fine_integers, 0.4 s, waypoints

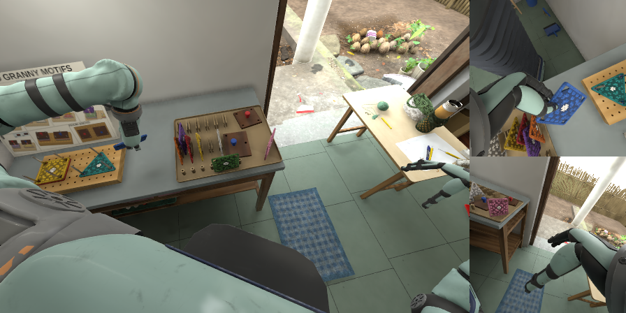R 421 -338 175, -15 40 -90, 94 34 0, 81, tips 13 -10 103, 18 89 104, 3 90 105. L 294 437 192, 20 58 -79, 65 53 54, 2, tips 13 -30 104, 18 -45 105, 3 -43 105. Base. Head 20 54. Camera 103 26 618, 48 20 -85, 34 -94 -3
42112,-33772,17531,-15884,-22561,-3526,8060,1265,-1035,10330,1779,8899,10428,341,8963,10528,29445,43708,19224,-11338,-27038,-9950,158,1328,-3013,10420,1789,-4536,10491,292,-4327,10548,0,0,0,3471,9414

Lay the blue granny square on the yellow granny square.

42081,-33790,17541,-15880,-22563,-3531,8060,1258,-1031,10331,1785,8896,10429,337,8961,10529,25750,53028,19651,-6959,-24922,-13523,0,1313,-3862,10148,1746,-4145,10372,364,-3986,10380,1,-1,0,3465,9413
